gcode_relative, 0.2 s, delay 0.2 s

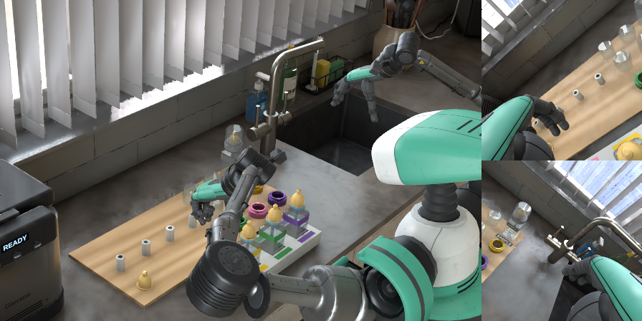R 463 -347 254, 0 0 -100, 100 0 0, 96, tips 15 -12 123, 21 106 124, 4 106 125, -13 107 122, -28 104 102. L 463 164 157, 0 0 -100, -100 -1 0, 40, tips 15 -19 124, 24 -75 125, 6 -75 125, -10 -40 66, -22 -40 59. Base. Camera -423 1208 1131, 53 -67 -51, -76 -65 7

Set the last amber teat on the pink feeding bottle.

T2 G91 G1 X23.0 Y34.3 Z-18.2 A0.0 B0.0 C0.0 S40.5
